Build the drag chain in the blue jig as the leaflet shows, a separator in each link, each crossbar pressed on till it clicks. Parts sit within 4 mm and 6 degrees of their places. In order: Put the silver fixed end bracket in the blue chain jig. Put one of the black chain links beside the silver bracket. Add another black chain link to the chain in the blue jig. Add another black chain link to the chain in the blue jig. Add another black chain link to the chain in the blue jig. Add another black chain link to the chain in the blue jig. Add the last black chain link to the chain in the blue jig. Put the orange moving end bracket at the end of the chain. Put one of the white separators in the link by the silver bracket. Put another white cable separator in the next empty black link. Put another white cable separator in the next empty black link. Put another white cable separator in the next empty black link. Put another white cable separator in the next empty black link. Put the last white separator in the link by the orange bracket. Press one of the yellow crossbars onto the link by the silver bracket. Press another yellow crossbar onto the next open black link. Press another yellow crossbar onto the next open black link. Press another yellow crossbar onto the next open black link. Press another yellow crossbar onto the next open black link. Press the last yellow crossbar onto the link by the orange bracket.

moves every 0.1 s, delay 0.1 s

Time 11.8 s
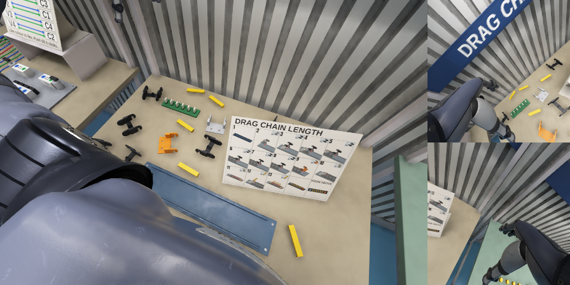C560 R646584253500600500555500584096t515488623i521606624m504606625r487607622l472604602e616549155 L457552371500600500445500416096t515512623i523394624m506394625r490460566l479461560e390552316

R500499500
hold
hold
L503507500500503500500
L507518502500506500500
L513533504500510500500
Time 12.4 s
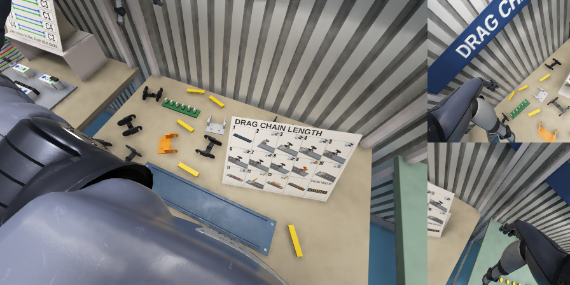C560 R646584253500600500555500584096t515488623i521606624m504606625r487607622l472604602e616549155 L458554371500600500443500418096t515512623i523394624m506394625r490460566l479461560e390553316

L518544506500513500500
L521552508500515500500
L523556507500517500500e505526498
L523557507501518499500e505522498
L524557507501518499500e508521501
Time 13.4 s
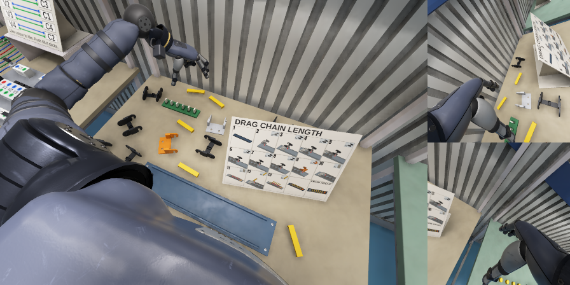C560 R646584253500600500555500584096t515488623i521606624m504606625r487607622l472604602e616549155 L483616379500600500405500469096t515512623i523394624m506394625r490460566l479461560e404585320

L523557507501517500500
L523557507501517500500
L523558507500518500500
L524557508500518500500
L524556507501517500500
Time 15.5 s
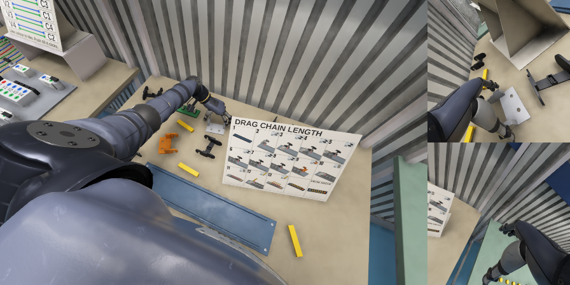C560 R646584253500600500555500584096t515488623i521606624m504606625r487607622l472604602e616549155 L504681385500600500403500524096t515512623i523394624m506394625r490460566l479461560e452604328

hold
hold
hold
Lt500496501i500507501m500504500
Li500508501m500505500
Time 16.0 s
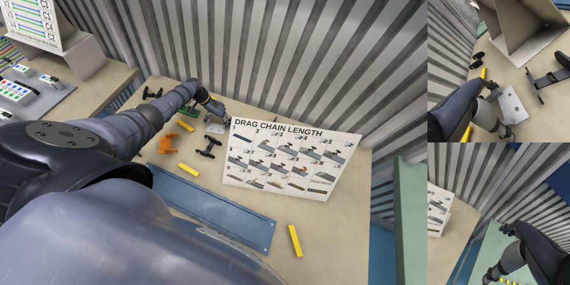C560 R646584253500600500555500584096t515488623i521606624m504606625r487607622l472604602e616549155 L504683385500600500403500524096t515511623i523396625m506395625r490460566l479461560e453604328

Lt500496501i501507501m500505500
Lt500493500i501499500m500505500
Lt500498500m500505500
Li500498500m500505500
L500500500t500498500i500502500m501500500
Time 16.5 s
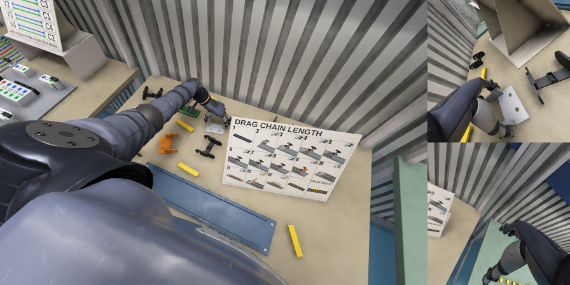C560 R646584253500600500555500584096t515488623i521606624m504606625r487607622l472604602e616549155 L504683385500600500403500524090t515506624i524399625m506402625r490460566l479461560e453604328

Lt500486502i499507501m500504500r500499498l500500499
Lt500475502i499511502m500509500r500500497l500500497
Lt501470501i499513502m500514500r500500497
Li499514502r500500497l501500497
L500499500t501472500m500515500r500500497l501499497
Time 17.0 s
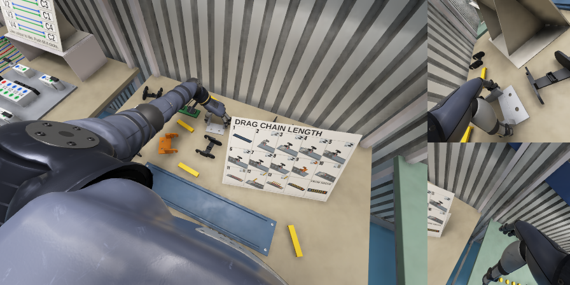C560 R646584253500600500555500584096t515488623i521606624m504606625r487607622l472604602e616549155 L504683385500600500403500524085t515502625i524402625m506402625r490460563l479461557e453604328

L500496500r500500497
L499489499r500500497l500500498
L498482497500501500500r500500497l500500498
L491471488500506500500
L484464476500511500500r500499498l500499498
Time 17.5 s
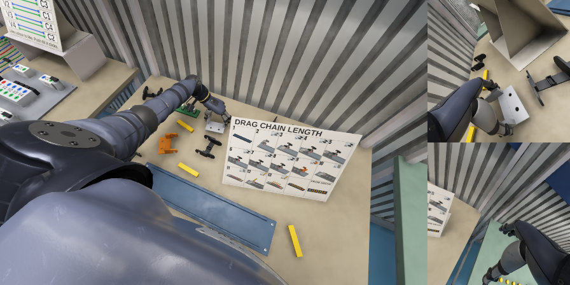C560 R646585253500600500555500584096t515488623i521606624m504606625r487607622l472604602e616549155 L503677384500600500403500526085t515502625i524402625m506402625r491460559l479460553e449605327

L474472462500518500500
L467485452499523500500
L464495448499525500500r499499499l500499499e456495483
L464499447499526500500
L464500446499526500500
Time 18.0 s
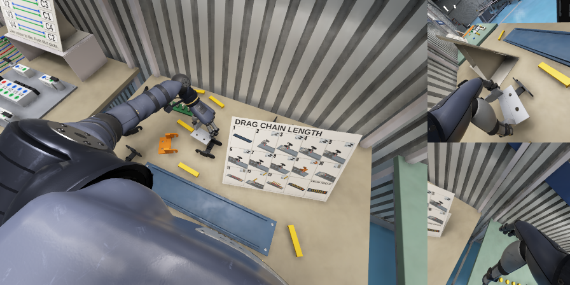C560 R646584253500600500555500584096t515488623i521606624m504606625r487607622l472604602e616549155 L488667361500600501420499560085t515502625i524402625m506402625r490459557l478459552e425604320

L463500447499526500500i500514502r500498499
L461500448499527500500
L460500450499530500500
L457500455499534500500
L454501461499537501500
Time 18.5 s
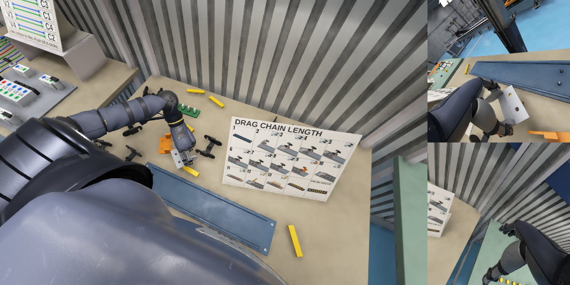C560 R646585253500600500555500584096t515488623i521606624m504606625r487607622l472604602e616549155 L467667333500600502461499592085t515502625i524402625m506402625r490457556l478458551e405597311

L453501466499539501500
L454501470499540501500
L457504473499537501500
L463508477499532500500
L477514486499520500500
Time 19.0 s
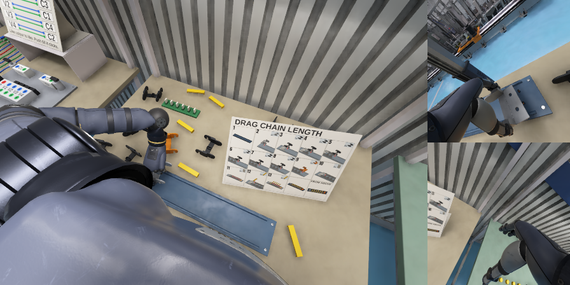C560 R646585253500600500555500584096t515488623i521606624m504606625r487607622l472604602e616549155 L443669316500600501530499595085t515502625i524402625m506402625r490457556l478458551e394584309

L490517494499509501500
L498512499
hold
L500500500
hold
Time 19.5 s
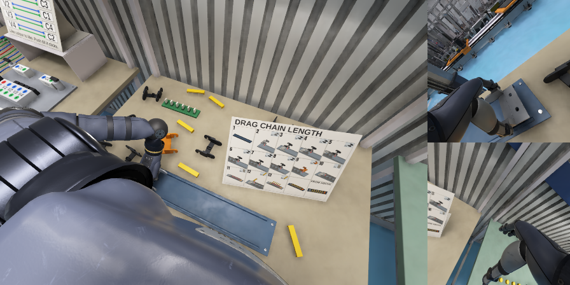C560 R646585253500600500555500584096t515488623i521606624m504606625r487607622l472604602e616549155 L439674313500600500543500590085t515502625i524402625m506402625r490457556l478458551e394584308

hold
hold
L502504497500499500500
L503508495501498500500
L502510496
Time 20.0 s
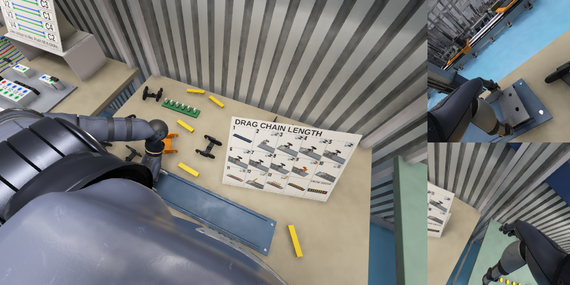C560 R646585253500600500555500584096t515488623i521606624m504606625r487607622l472604602e616549155 L439676312500600500542500591085t515502625i524402625m506402625r490457556l478458551e394585307

L500510498
L500509500
L500508500
L500507500t502472500m499515499
L500505500
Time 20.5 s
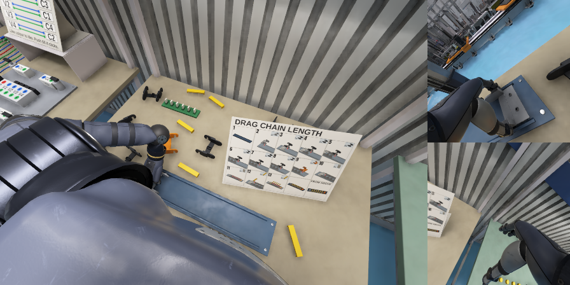C560 R646585253500600500555500584096t515488623i521606624m504606625r487607622l472604602e616549155 L439681312500600501541499591085t515502624i524402626m506402625r490457556l478458551e395589306

L500503500
hold
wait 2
L500501500t501486501i500507501m499507500
L500499500t500501500i500501500m500501500
L500498500t500501500i500498500m500499500
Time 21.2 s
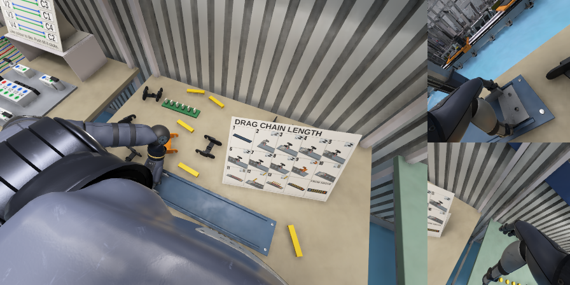C560 R646585253500600500555500584096t515488623i521606624m504606625r487607622l472604602e616549155 L439681312499600501541500591085t515503624i524402625m506402625r490457556l478458551e396589306

L500497500t500502500m500497500
L500491500t500502500i500496500m500496500
L498485501500500501500t500507499i500495499m500493500r500501502l500501501
L491478507501501502500t500507499r500500504l500501504
L482476514502502504500t500504499i499498499r500501504l500501503
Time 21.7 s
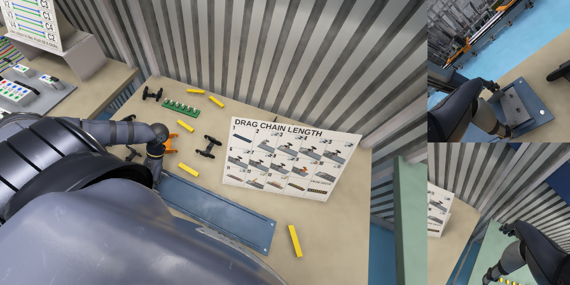C560 R646585253500600500555500584096t515488623i521606624m504606625r487607622l472604602e616549155 L439676312499600501541500591096t515510624i524396625m506396625r490458557l478459552e393584308

L469484525503503507500r500502506l501501505
L459494533504504509500r500502505l500500503
L455497537504504508500r500500503l500500503
L455497536503503506500r500500502
L457496533502502505500r500500502
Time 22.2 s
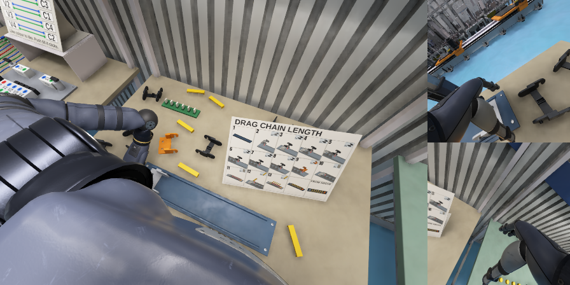C560 R646585253500600500555500584096t515488623i521606624m504606625r487607622l472604602e616549155 L421670326487599507546499589096t515512623i523398625m506394625r490459564l478460557e391575311

L463496529502502504500l501500501
L476503519
L487510510501501501500l500501501
L495509503l500501501
hold
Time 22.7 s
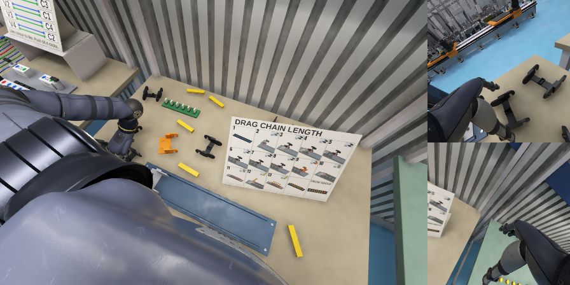C560 R646585253500600500555500584096t515488623i521606624m504606625r487607622l472604602e616549155 L405671340482598510549500587096t515512623i523398625m506394625r490459566l479460559e391573312

hold
hold
hold
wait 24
L500501500
L499507499
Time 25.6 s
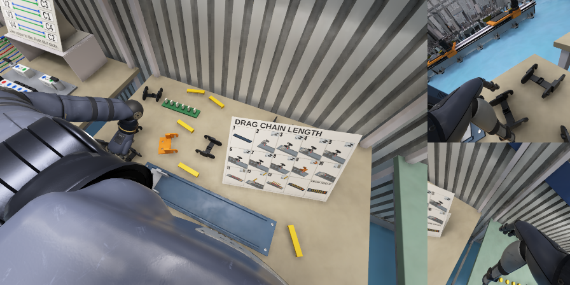C560 R646585253500600500555500584096t515488623i521606624m504606625r487607622l472604602e616549155 L404672340482598511549500587096t515512623i523397625m506394625r490459566l478461559e391573312

L499514497
L499519497
L500521499
L500518500
L500513500
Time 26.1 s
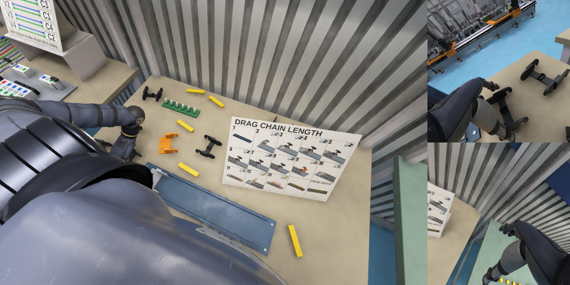C560 R646585253500600500555500584096t515488623i521606624m504606625r487607622l472604602e616549155 L404680339482598510549500587096t515512623i523397625m506394625r490459566l478461559e393580310

L500507500
hold
hold
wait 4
Lt500496501i500501500m500502500
Lt500490501i500504500m500506500
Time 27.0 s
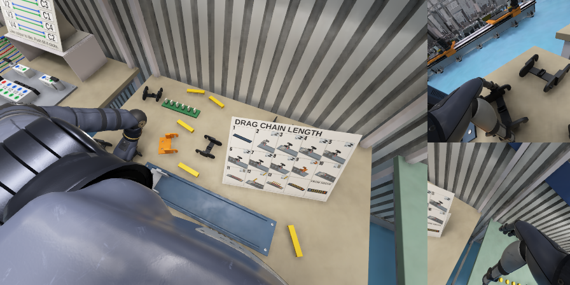C560 R646585253500600500555500584096t515488623i521606624m504606625r487607622l472604602e616549155 L404683339482598511549500587096t515512623i523397625m506394625r490459566l478461559e394583310

Li500501500
Lt500497501i501497499m500506500
Lm500506500
Lm500506500
Lm500505500
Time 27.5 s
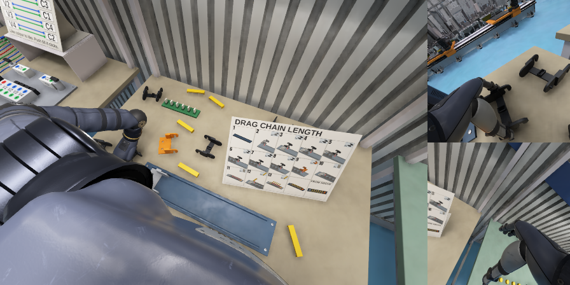C560 R646585253500600500555500584096t515488623i521606624m504606625r487607622l472604602e616549155 L404683339482598510549500587093t515509624i524398626m506403625r490459566l478461559e394583310

Lt500495501m500501500
Lt500484503i499504501m500505500r500500499l500500499
Lt500474503i499509502m500510500r500500497l501500497
Lt500470503i499512503m500514500
L500499500t501471502r500500497l501499497
L500498500m500514499r500500497l501499498
L500493499l500500498
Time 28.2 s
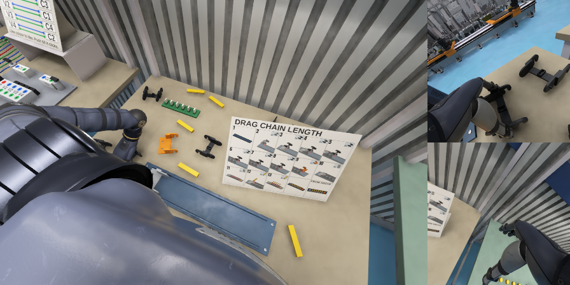C560 R646585253500600500555500584096t515488623i521606624m504606625r487607622l472604602e616549155 L404683339482598510549500587088t515506624i523400626m506405625r490459563l479461556e394583310

L501487499m500515499r500500497l500500498
L508477495
L518468488499499501500m500516499r500499497l500499498
L531470479499498501500
L543479473498498501500
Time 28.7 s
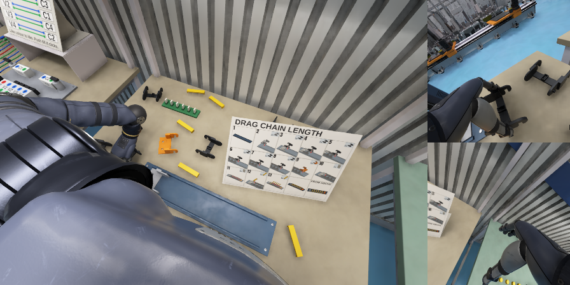C560 R646584253500600500555500584096t515488623i521606624m504606625r487607622l472604602e616549155 L408673336482598510549500587086t515504625i524401626m506404626r490459559l479460553e392575311

L548488469498498501500t500474502r499499498l500499498
L550495468498497501500
L550499467498497501500
L550500468498497500500
L547500469498498500500e522531501
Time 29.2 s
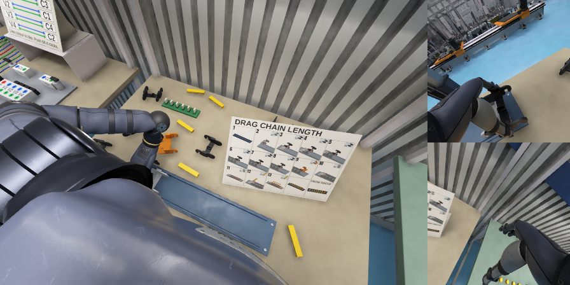C560 R646585253500600500555500584096t515488623i521606624m504606625r487607622l472604602e616549155 L436667318479598506544504590087t515504625i524401626m506404626r490458556l478458551e398588310

L544500472498498501500e524524507
L532505480e520518507
L517511489499499500500
L506510496
L500505499
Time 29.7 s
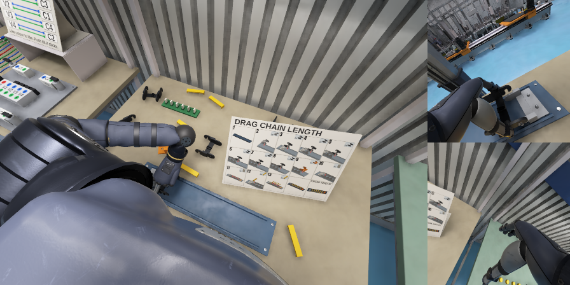C560 R646585253500600500555500584096t515488623i521606624m504606625r487607622l472604602e615549155 L452669307478597503542506591087t515504625i524401626m506404626r490458556l478458551e406597312

hold
hold
L501500500500499504500e505500505
L501501500500498507500e510501508
L500504501501499505500
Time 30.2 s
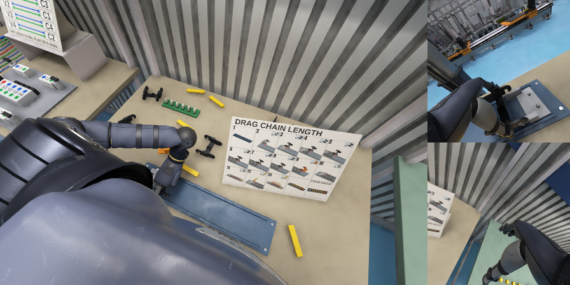C560 R646584253500600500555500584096t515488623i521606624m504606625r487607622l472604602e616549155 L453671307476597503541507591087t515504625i524401626m506404626r490458556l478458551e408598313

L499505500
L499504499
L499502497
L499504497501500500500
L499506498502500499500
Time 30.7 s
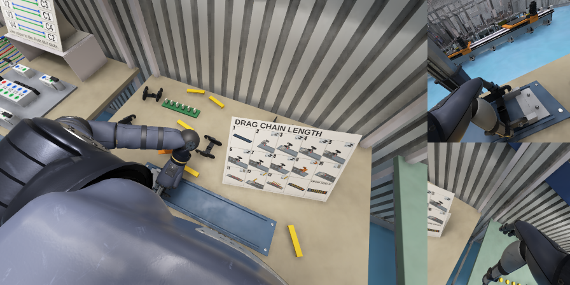C560 R646585253500600500555500584096t515488623i521606624m504606625r487607622l472604602e616549155 L452673306472596504540508591087t515504625i524401626m506404626r490458556l478458551e410599313

L500509499504500498500
L499511499505500498500
L499512499
L499512500501500499500
L500510501
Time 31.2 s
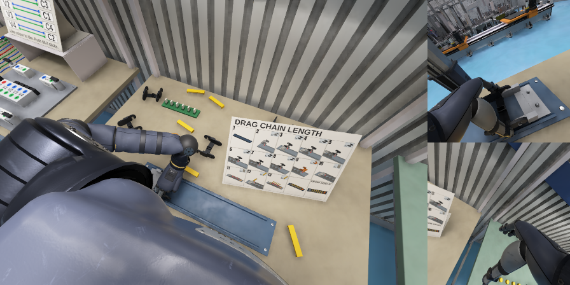C560 R646585253500600500555500584096t515488623i521606624m504606625r487607622l472604602e616549155 L452678306474596509540502592087t515504625i524401626m506404626r490458556l478458551e409600312

L500507500
L500504500
L500502500
hold
hold
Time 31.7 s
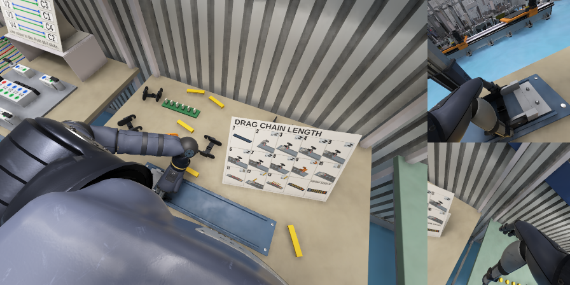C560 R646585253500600500555500584096t515488623i521606624m504606625r487607622l472604602e616549155 L452681306474596509540502592087t515505625i524401626m506404625r490458556l478458551e410601312

L500500500t500487502i500505501m500508500
L500499500500500500500t501500500i500499500m500501500
L500498500t500501500i500499500m500498500
L500496500t500502500i500499500m500497500
L500490500t500502500i500499500m500496500
L502484502t500504499i500498500m500492500r500501502l500501501
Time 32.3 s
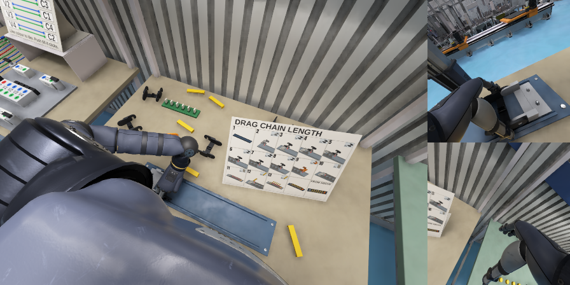C560 R646585253500600500555500584096t515488623i521606624m504606625r487607622l472604602e616549155 L452680306474596509540502592093t515508624i524399626m506401626r490458556l478458551e410601312

L509479511499500497500i500497499r501503503l501503503
L519477522498501494500i500496499r500501506l501502505
L529484534497502491500r500500504
L537492542496502489500t500501500i500497499r500500503l500500502e523501519
L538495543495502489500r500500502l500500502e526500522
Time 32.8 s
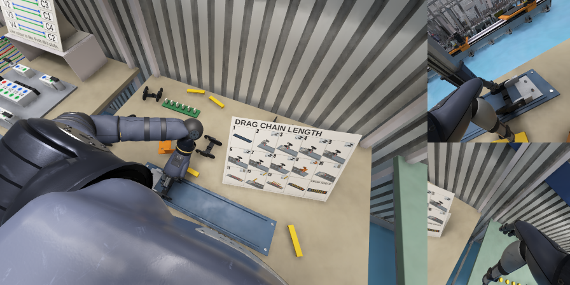C560 R646585253500600500555500584096t515488623i521606624m504606625r487607622l472604602e616549155 L462670317484599506542501591096t515512623i524396625m506394626r490460562l479461556e412598316

L535496539496502489500r500500502e525501518
L526497529497501491500r500500502l500500502
L517498519498501494500r500500502l500500502
L508499509r500500502
Ll501500502
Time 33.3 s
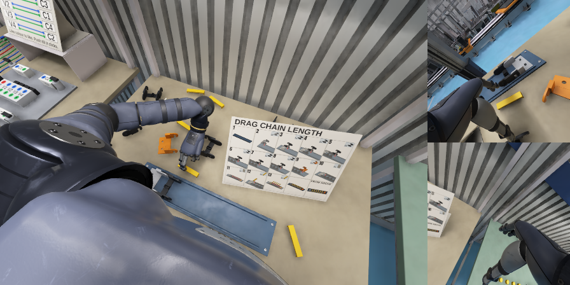C560 R646584253500600500555500584096t515488623i521606624m504606625r487607622l472604602e616549155 L477668333500600500544500590096t515512623i524395624m506394626r490460565l478461558e423599324

hold
hold
hold
B501500500
B509500500
B524500500
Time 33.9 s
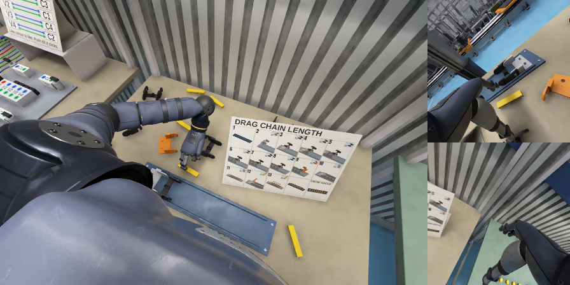C560 R646584253500600500555500584096t515488623i521606624m504606625r487607622l472604602e616549156 L478668334500600500544500590096t515512623i524395624m506394626r490460566l479461560e425599325

L501501503 B539500500
B548500500
B551500500
B546500500
B535500500
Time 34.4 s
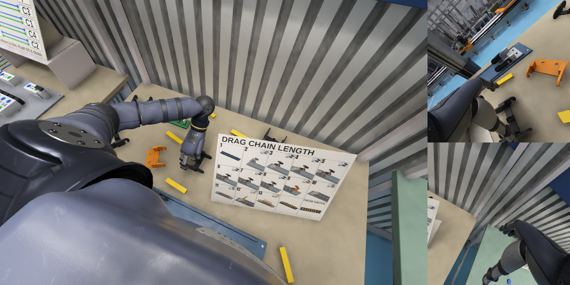C560 R645585253500600499555501584096t515488623i521606624m504606625r487607622l472604602e614548153 L477668332500600499544501590096t515512623i524395624m506394626r490460566l479461560e423599322

B519500500
hold
hold
hold
hold
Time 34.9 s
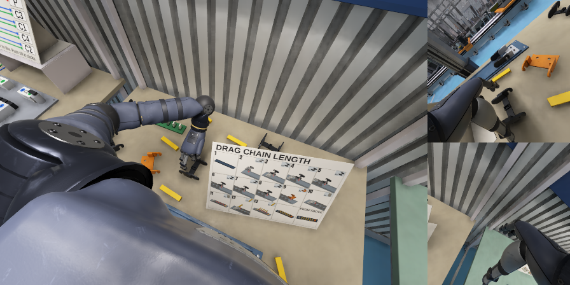C560 R646584253500600500555500584096t515488623i521606624m504606625r487607622l472604602e616549156 L478668334500600500544500590096t515512623i524395624m506394626r490460566l479461560e425599325

hold
hold
hold
hold
L500499491
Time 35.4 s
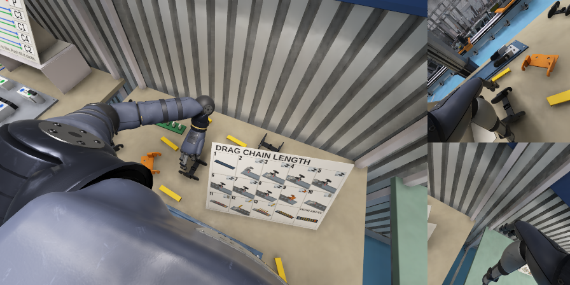C560 R646584253500600500555500584096t515488623i521606624m504606625r487607622l472604602e616549155 L477668333500600500544500590096t515512623i524395624m506394626r490460566l479461560e424599324

L502501485
L502507488
L501512494
L500509497
hold
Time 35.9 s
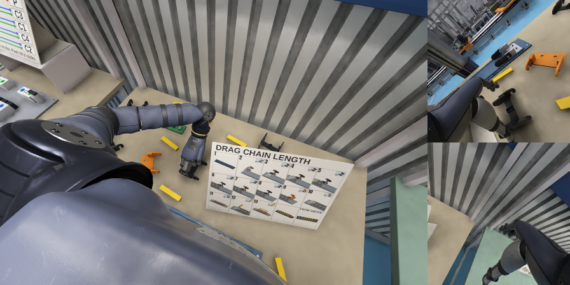C560 R646584253500600500555500584096t515488623i521606624m504606625r487607622l472604602e616549155 L478671328500600500544500590096t515512623i524395624m506394626r490460566l479461560e423600323

hold
hold
L500507498
L500515497500500499500
L500520497
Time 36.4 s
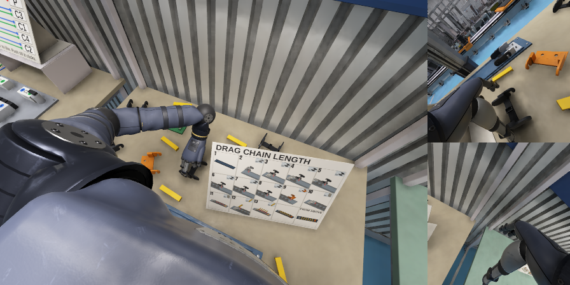C560 R646584253500600500555500584096t515488623i521606624m504606625r487607622l472604602e616549155 L478675328500600500544500590096t515512623i524395624m506394626r490460566l479461560e424602322

L500521499
L500518500
L500513500
L500507500
hold
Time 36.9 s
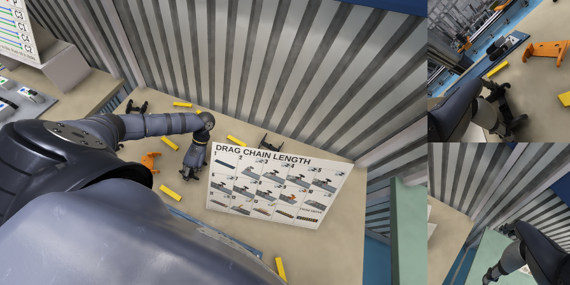C560 R646584253500600500555500584096t515488623i521606624m504606625r487607622l472604602e616549155 L478683327501600500544500590096t515512623i524395624m506394626r490460566l479461560e427604321

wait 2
Lt500494502i500505501m500505500
hold
Lt500494501i500506501
Lt501500500i499500500m500504500
Li500499500m500504500
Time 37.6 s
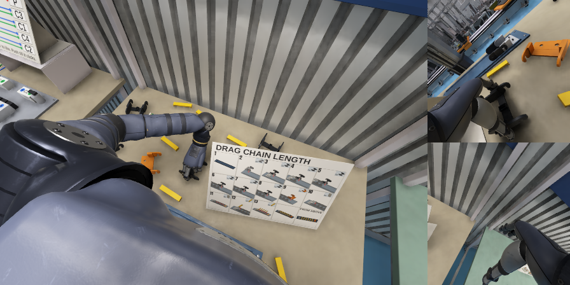C560 R646584253500600500555500584096t515488623i521606624m504606625r487607622l472604602e616549155 L478683327501600500544500590095t515509624i524399625m506399626r490460566l479461560e427605320

Lt500499501m500504500
Li500502501m501500500
Lt499488503i499507502m500504500r500500499l500500499
Lt500478504i499512502m500509500r500500497l500500497
Lt501471503i499515502m500513499
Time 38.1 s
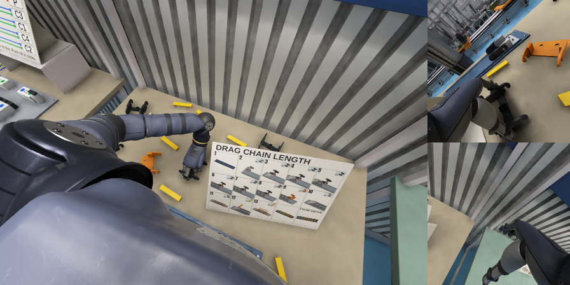C560 R646584253500600500555500584096t515488623i521606624m504606625r487607622l472604602e616549155 L478683327501600500544500590093t515508624i524398626m506402625r490460566l479461560e427605320

Lm500513500r500500497l501500497
L500498500m500514500r500500497l501499497
L500493500
L499487500i500513502r500500497l500500498
L495477496t500477502r500500497l500500498
